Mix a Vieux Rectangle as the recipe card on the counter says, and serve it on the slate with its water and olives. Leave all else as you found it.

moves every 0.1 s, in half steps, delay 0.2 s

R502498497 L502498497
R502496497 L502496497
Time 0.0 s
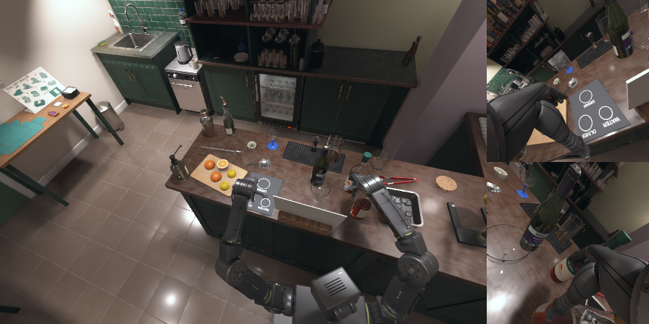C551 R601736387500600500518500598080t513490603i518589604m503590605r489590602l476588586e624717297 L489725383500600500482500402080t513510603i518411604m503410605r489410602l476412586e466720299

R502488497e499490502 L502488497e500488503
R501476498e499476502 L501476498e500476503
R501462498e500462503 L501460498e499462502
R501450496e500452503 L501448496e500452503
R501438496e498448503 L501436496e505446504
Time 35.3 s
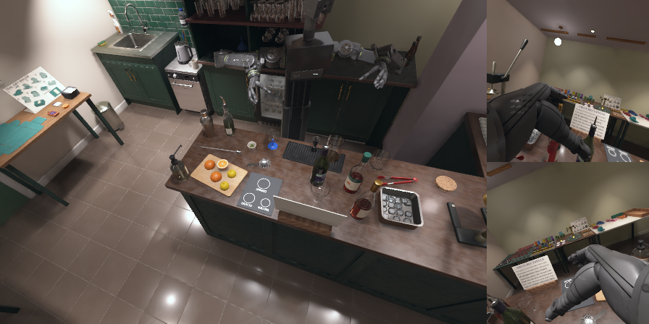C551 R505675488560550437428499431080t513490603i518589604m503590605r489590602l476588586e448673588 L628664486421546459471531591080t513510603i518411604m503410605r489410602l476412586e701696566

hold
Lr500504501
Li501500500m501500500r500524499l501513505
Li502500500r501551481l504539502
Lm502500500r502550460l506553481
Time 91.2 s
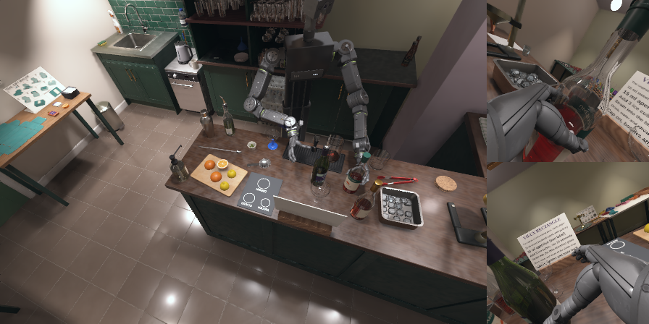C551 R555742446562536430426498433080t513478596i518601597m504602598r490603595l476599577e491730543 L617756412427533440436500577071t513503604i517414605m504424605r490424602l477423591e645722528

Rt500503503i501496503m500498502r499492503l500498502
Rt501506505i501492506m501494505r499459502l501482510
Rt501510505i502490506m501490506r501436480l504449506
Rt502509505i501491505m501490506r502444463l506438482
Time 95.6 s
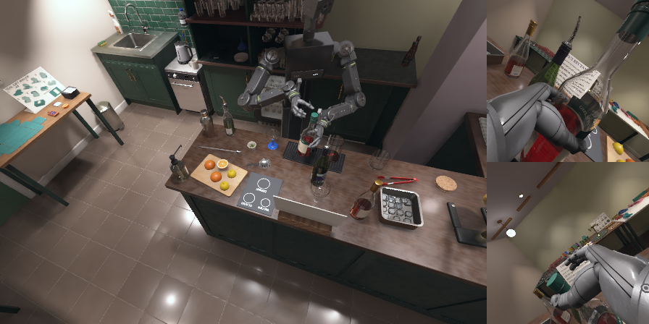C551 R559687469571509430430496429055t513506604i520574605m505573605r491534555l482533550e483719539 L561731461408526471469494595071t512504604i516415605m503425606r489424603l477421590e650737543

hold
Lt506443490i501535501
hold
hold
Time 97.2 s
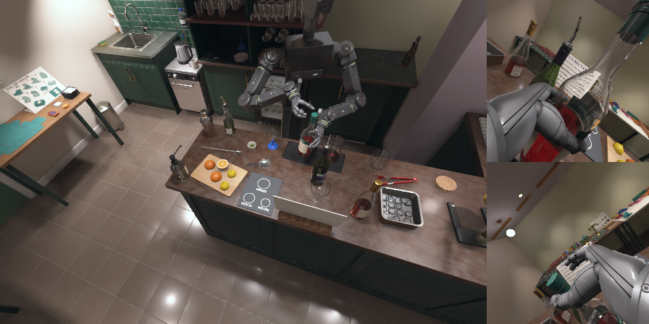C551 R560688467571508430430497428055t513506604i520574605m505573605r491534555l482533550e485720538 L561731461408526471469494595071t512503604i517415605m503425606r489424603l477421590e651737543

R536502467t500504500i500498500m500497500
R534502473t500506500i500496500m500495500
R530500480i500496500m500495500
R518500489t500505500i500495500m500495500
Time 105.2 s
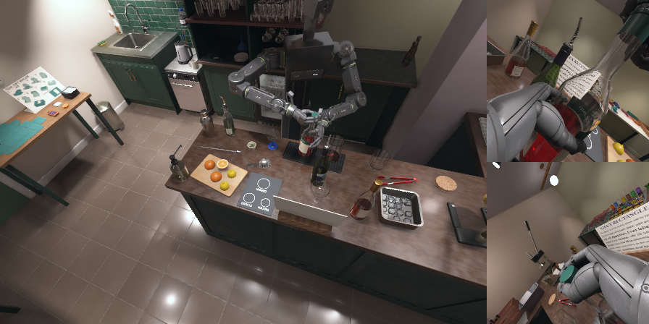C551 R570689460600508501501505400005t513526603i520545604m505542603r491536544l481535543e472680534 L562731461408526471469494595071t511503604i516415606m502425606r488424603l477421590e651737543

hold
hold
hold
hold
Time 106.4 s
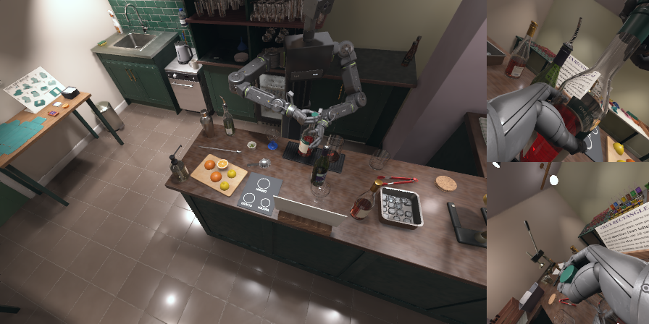C551 R570689460600508501501505400005t513526602i520546604m505542603r491536544l481535543e472680534 L562731461408526471469494595071t511503604i515415605m502425606r488424603l477421590e651737543

hold
R504498505
hold
R504498505500500500500
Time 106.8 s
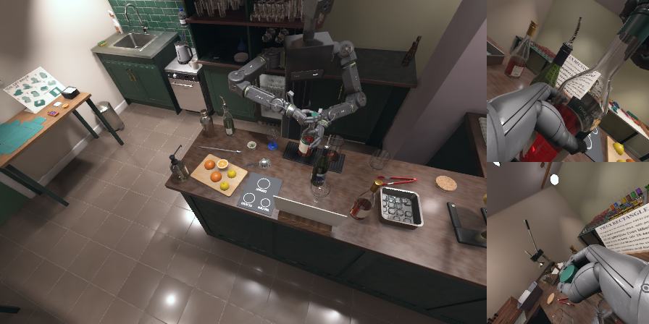C551 R570689460599510501501505400005t513526602i520546604m505542603r491536545l481535543e472679534 L562731461408526471469494595071t511503604i515415605m502425606r488424603l477421590e651737543

R504498505
hold
hold
Rt506546467i494478488m498484487
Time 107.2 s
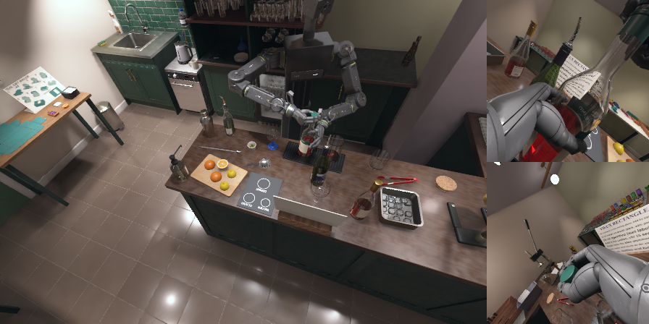C551 R569689460599511501501504400005t513527602i520546604m505542603r491536545l481535543e472677534 L562731461408526471469494595071t511503604i515415605m502425606r488424603l477421590e651737543

Rt501525489i497489496m499492495r500500501
Rt500499500i500499500m500499500r500500501
Ri500501500m500501500r500500501
Rt500499499i500500499m500501499r499500500
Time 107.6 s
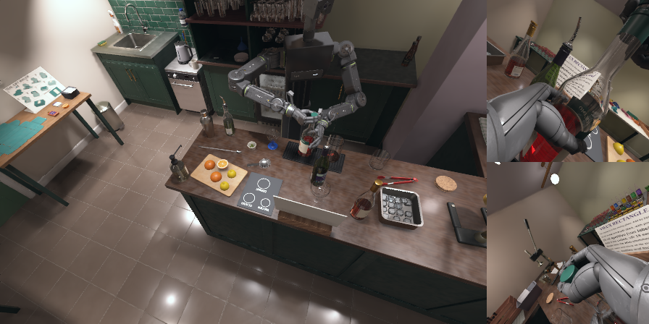C551 R569689460599511501501504400006t513526602i520547605m505543603r491536545l481535543e472677534 L562731461408526471469494595071t511503604i515415605m502425606r488424603l477421590e651737543

Rt500500499i500501499m500502499r500500499
Rt500499500i500503500m500504500r500500501
Rt500492502i500512501m500516501r501499503l501499503
Rt499484502i500517501m500525501r500498508l500499503
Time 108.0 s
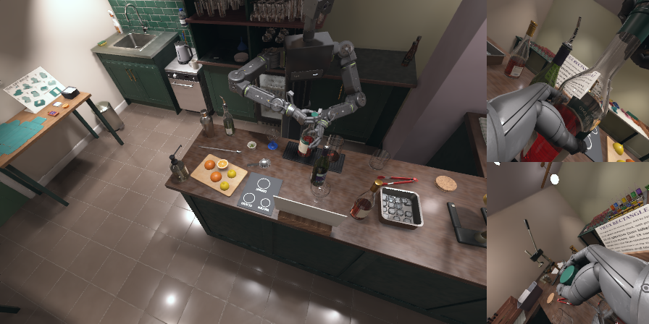C551 R570689460599510501501505400012t513522602i520548604m505545603r491536545l481535543e472678534 L561731461408525471469494595071t511504604i515415606m502425606r488424603l477421590e651737543

Rt499483501i500518500m500523500r500497506l500499503
Rt500491500m500512500r500499505
Rt500499500i499506500r500500503l501498503 Lt505442490i501534501r501508500
Rm500500501r500501504l501499503
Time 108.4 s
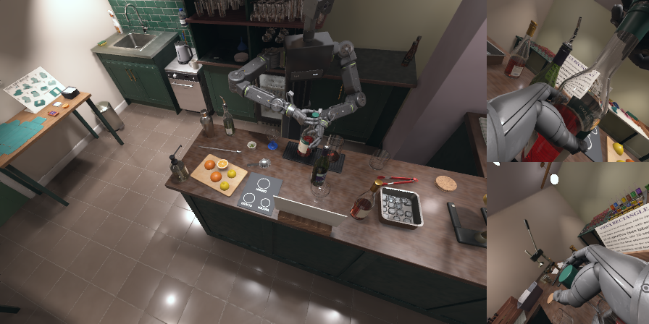C551 R570689460599510501501505400048t513507604i521567605m505570604r491534551l481534546e472678534 L561731461408525471469494595071t512504604i515415606m502425606r488425603l477421590e651737543

R498494506500500497500r500500503
R491488506500500493500r500500503
R479478505r500500503 L505492504500500497500i502534501r501509500
R468466506498500496500r500500502l500500501 L510490503496500495500
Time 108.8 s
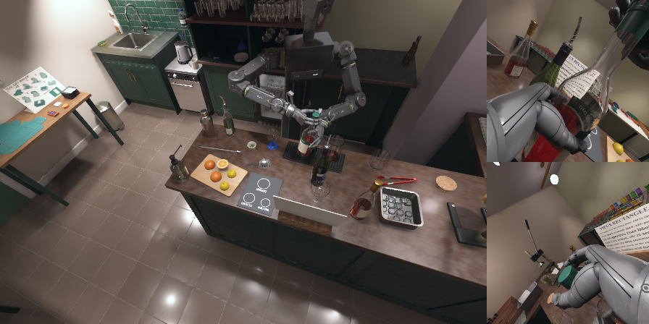C551 R569689460600509501501505400050t512508604i520570605m505571605r492534555l482533549e471678534 L561731461408525471469494595071t512504604i515415605m502425606r488425603l477421590e651737543

R473456513494500505500r500500499 L522482501493500490500
R490450520487502515500 L535476496486500485500
R508444526481502523500 L551470490481502479500
R523442529474504528500 L566470484476502472500
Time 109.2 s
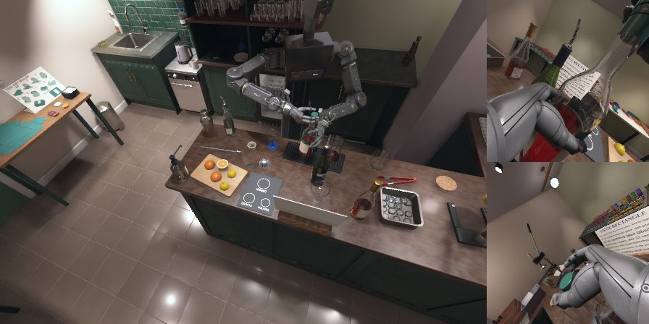C551 R564683461600509501501503400050t512508604i520570605m505571605r492534557l482533550e469671537 L563730460408528471469498595071t511504604i517415606m502425606r488424603l477421590e653735543

R528448530472506532500 L575470478472502470500
R529458531473510534500 L580474474471502469500
R529474528473514534500 L580478469471502469500e557454492
R527490527473516534500 L579484466472502467500e553452492
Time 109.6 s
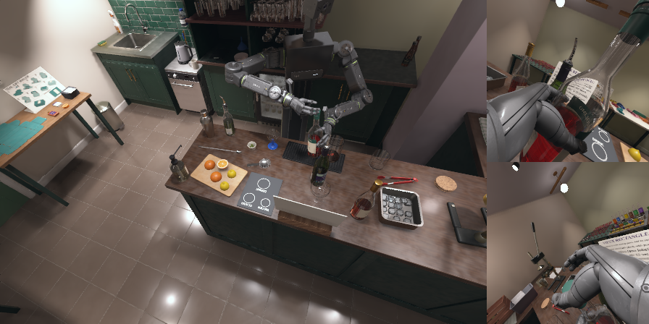C551 R567675464597525496499489401050t512508604i520570605m505571605r492534556l482533550e469666538 L574726457413537467471516594071t511504604i517415606m502425606r488424603l477421590e662729541

R529510521473518534500 L577490462470502466500e545454493
R530526517474522533500 L577496459470502466500e536460494
R533542509475524531500 L573502457469504468500e527466493
R534556505476528530500 L573506454469504468500e520472492
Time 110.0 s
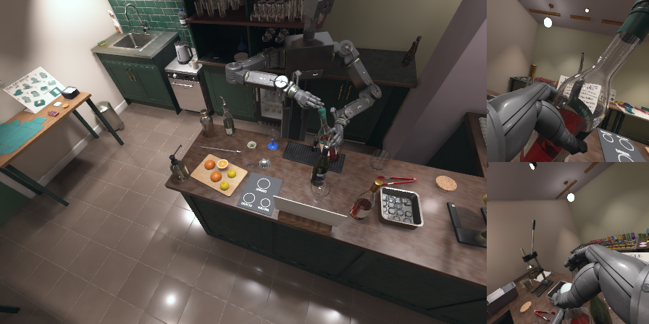C551 R572675467589542482493473404050t513508604i520570605m505571605r492534556l482533550e471668536 L587725450420546461477536590071t512504604i516416606m502425606r488425603l477421590e670723541

R534566500477530528500 L568514453472504467500e510480490
R534576497480532528500 L564518453472502467500e499486487
R531576495484532525500 L555520456472502470500e489496487
R526574494487532525500 L544520460476502472500e482502487
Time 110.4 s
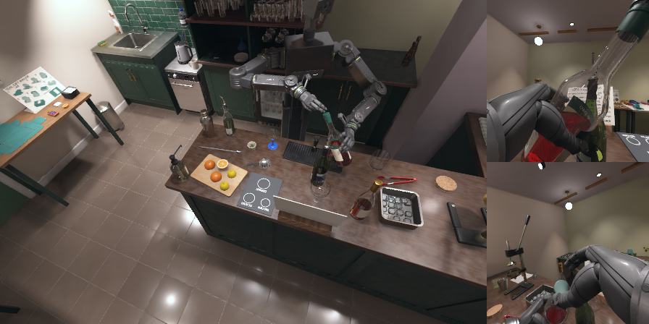C551 R577685466576553462484459410050t513508604i520570605m505571605r492534556l482533550e478674529 L599727441428553454488555583071t513504604i516416606m503426606r489425603l477421590e673719540

R521560495490526520500 L532516469479502478500e481504486
R514544498492520514500 L521512481485502484500
R507526500 L511506491i500533501m501517497r501507500
R502512504498506503500 L506500499496500495500
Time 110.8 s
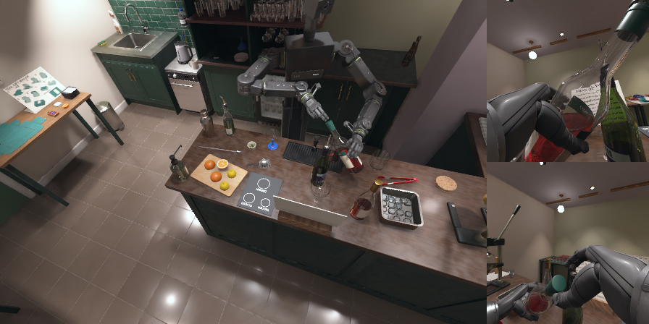C551 R581697464560559447476450417050t513508604i520570605m505571605r492534556l482533550e487679522 L606732433435556448498567574071t513505604i516417606m503426606r489426603l477421590e670720538

hold
hold
hold
hold
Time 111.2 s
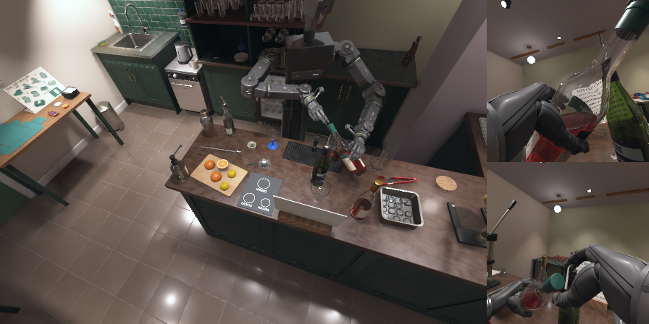C551 R582700464557560444474448419050t513508604i520570605m505571605r492534556l482533550e489680521 L607733432436556447500569573071t514505604i515417606m503426606r489426603l477421590e670720538

Lt502441490i501533501
L498492506497500498500
R495496504 L495492506
hold
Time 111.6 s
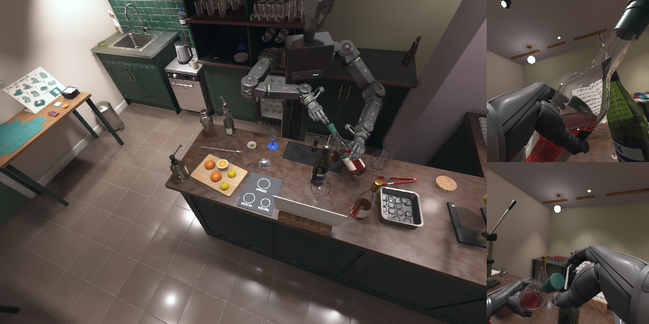C551 R582700464557560444474448418050t513508604i520570605m505571605r492534556l482533550e489680521 L608733432436556447500568573071t514505604i516417606m503426606r489426603l477421590e670720538

hold
hold
Lt501441490i501533501
hold
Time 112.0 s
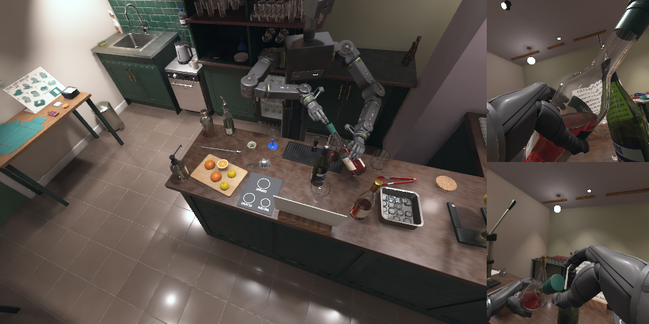C551 R581700464557560444474448418050t513508604i520570605m505571605r492534556l482533550e489680522 L607733432437556446500569572071t514505604i516417606m503426606r489426603l477421590e670721538

hold
hold
hold
hold
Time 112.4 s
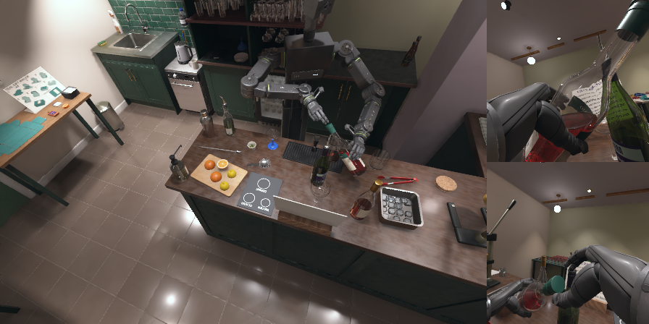C551 R582700464557560444474448418050t513508604i520570605m505571605r492534556l482533550e489680522 L607733432437556446500569572071t512505604i516417606m503426606r489426603l477421590e670721538

hold
L499492504
hold
Re503510500
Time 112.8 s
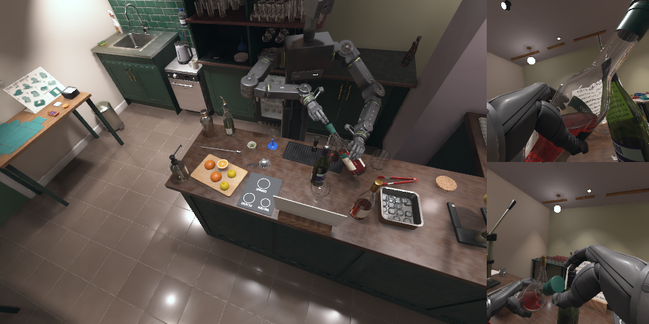C551 R581700464557560444474448418050t513508604i520570605m505571605r492534556l482533550e489680522 L607733432437556446500569572071t512505604i516417606m503426606r489426603l477421590e670721538

Re500544503
Re500576507
Re505596511
Re512602514
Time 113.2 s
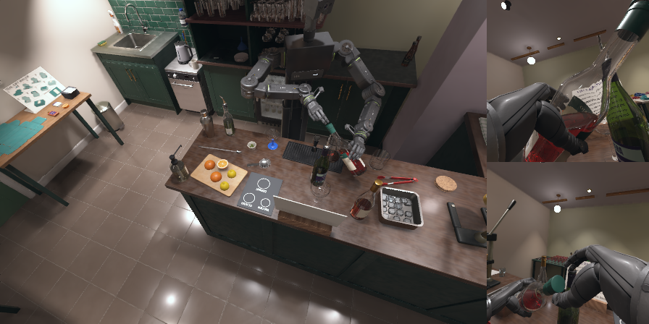C551 R582700464557560444474448418050t513508604i520570605m505571605r492534556l482533550e488685522 L607733432437556446500569572071t512505604i516417606m503426606r489426603l477421590e670720538

Re519608519
Re526606522
Re528594523
hold
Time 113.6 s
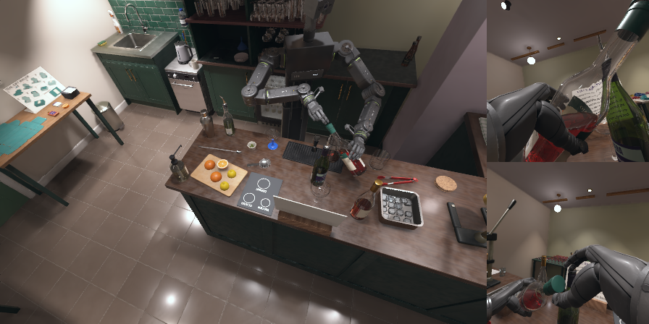C551 R582700464557560444474449418050t513508604i520570605m505571605r492534556l482533550e491702525 L607733432437556446500569572070t512505604i516417606m503426606r489426603l477421590e670720538

hold
hold
hold
hold
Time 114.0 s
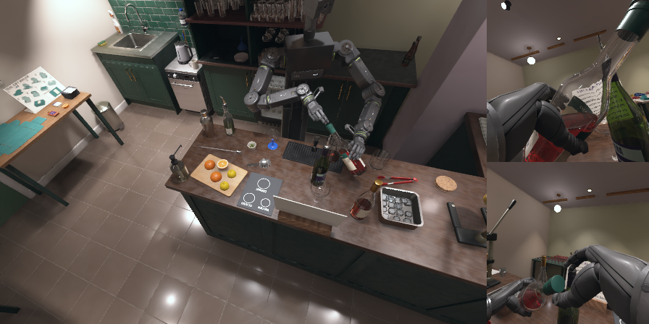C551 R582700464557560444474448418050t513508604i520570605m505571605r492534556l482533550e493710527 L607733432437556446500569572070t512505604i516417606m503426606r489426603l477421590e670720538

hold
R503506500499502502500 L498494506
R510512493499502504500
R515520486499504504500
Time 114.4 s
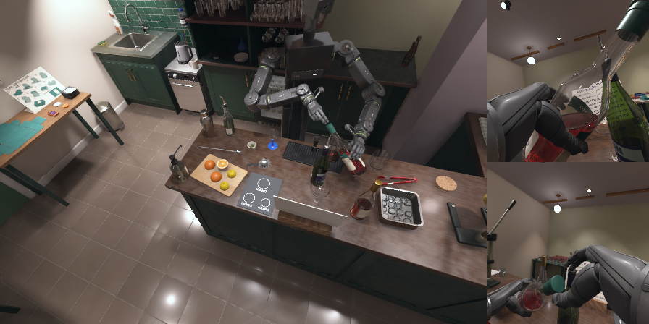C551 R582700464557560444474448419050t513508604i520570605m505571605r492534556l482533550e493710527 L607733432437556446500569572070t512505604i516417606m503426606r489426603l477421590e670720538

R519522484501504506500t500504500i500497500m500497500
R519522484499504504500t500506500i500495500m500495500
R517518487499504504500i500495500m500495500
R510512493t500505500i500495500m500495500
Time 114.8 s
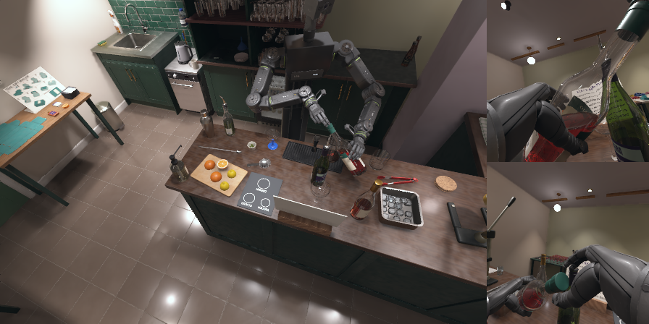C551 R584704461554562443474448419047t513510604i520569605m505570605r492534556l482533550e497711525 L607733432437556446500569572070t512505604i516417606m503426606r489426603l477421590e669720538

Rt500504500i500495500m500495500 Lt501441490i501532501r500508499
Rt500504500i500495500m500495500
Rt500503500i500495500m500495500
Rt500504500i500495500m500495500 Lr500506500
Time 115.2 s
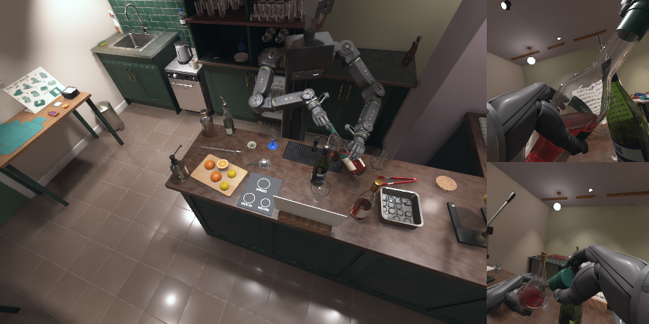C551 R586706459552562442473447419034t513516604i520562605m505563605r492534556l482533550e499712525 L607733432437556446500569572070t512505604i517417606m503426606r489426603l477421590e670720538

Ri500495500m500495500
Rt500499500i500495500m500499500
Ri500495500
Rt500504500i500499500m500497499 Li500532501r500508500
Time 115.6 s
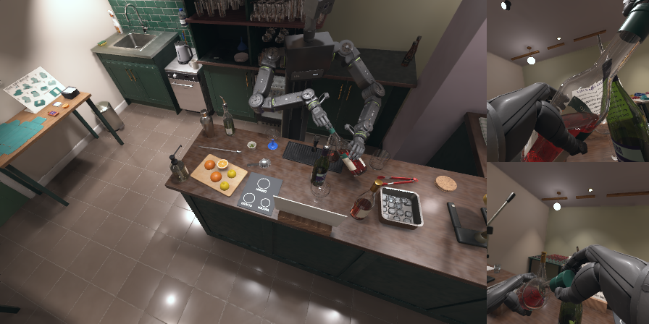C551 R586706459552562442473447419028t513517605i520557605m505559606r492534556l482533550e499712525 L607733432437556446500569572070t511505604i517417606m503426606r489425603l477421590e670720538

Rt501512498i500498499m500495498r500500498l501500499
Rt501514497i500497498m500494498l501500498
Rr500500497
Ri499495499m499493498l501500498
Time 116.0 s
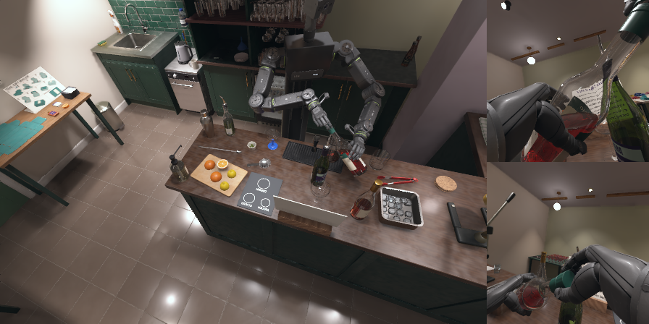C551 R586706459552562442473447419026t513518605i520556605m506558605r492534555l482533550e499712525 L607733432437556446500569572070t510504604i517417606m503426607r489425603l477421590e670720538

Rt501512498r500500498l501500498
Rr500500498 Lt504441490i500532501
Rr500500498l500500498
Rt501513497i499495499r500500498l500500498
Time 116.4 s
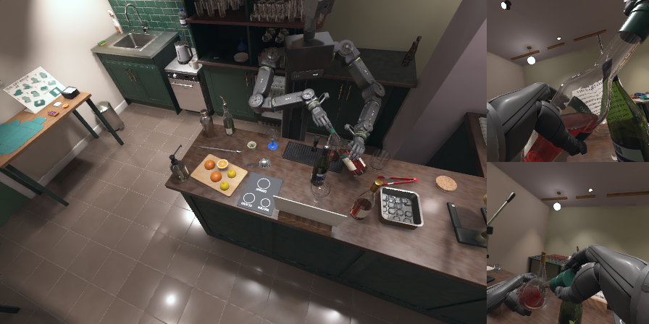C551 R586706459552562442473447419025t513518604i520555605m505558605r492534552l483533547e499712525 L607733432437556447500569572070t510504604i517417606m503426607r489425603l477421590e670720538

Rt501514497i499494499m500492498r500500498l500500498
Rt502523493i499490497m500488496r500501498
Rt503529490i499486495m500485494l500501499 Lt505441490i500532501
Rt503530489m500485494r500501498l500501499
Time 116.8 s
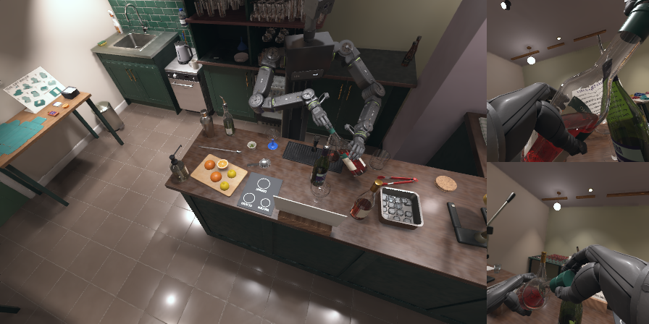C551 R586706459552562442473447419025t512519605i519555605m505558606r492534550l482533545e499712525 L607733432437556446500569572070t511504604i517417606m503426607r489425603l477421590e670720538

Rt503530488i498486495m499483493
R499494504495494506500t503530489m499483493r500501499l500501499
R498490506487482515500
R498488506468462534500
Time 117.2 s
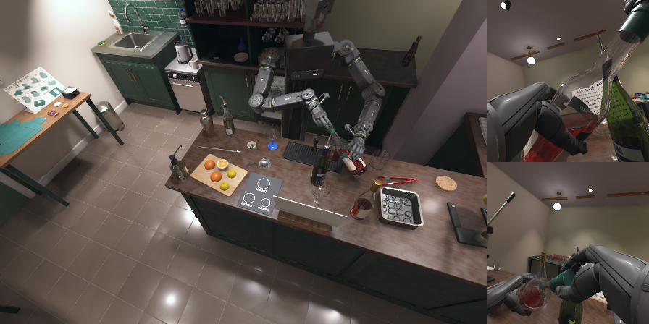C551 R586706459552562442474447420023t513520604i521554605m505558606r492535548l482534544e499712525 L607733432437556446500569572070t511505604i517417606m503426607r489425603l477421590e670720538

R498490506448440554500t503531488m500483493r499501499l500501499
R497494508435424569500t502533487i497486495m500482493e424430509
R496498509428416576500e429410505 Lt503441490i500532501r501506500
R495500511425412579500
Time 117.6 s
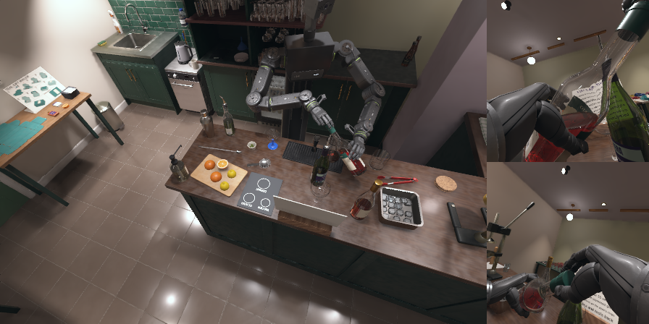C551 R587705459552563442505430429023t514520605i520553605m505557605r492536547l482535543e490705526 L607733432437556446500569572071t513505604i517417606m503426607r489426603l477421590e670720538

R495500511426410582500m499483492
R494500508426410582500
R493498507427412580500
R491498506427412580500
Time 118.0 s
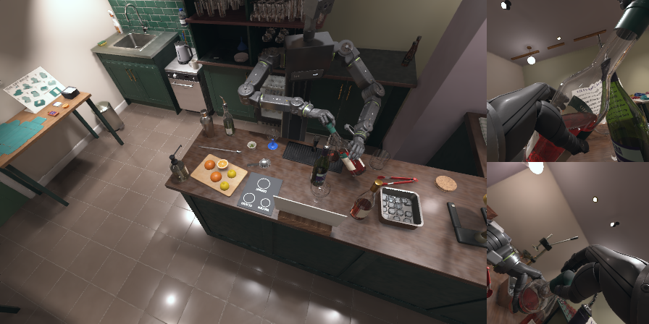C551 R587705459552562442564426479023t514520605i520554605m504557606r491536547l482535543e483687525 L607733432437556446500569572071t514505604i516417606m503426607r489426603l477421590e670720538

R491498506426412582500
R491500506426412582500t499532487
R494500505426412582500
R494498505427414580500
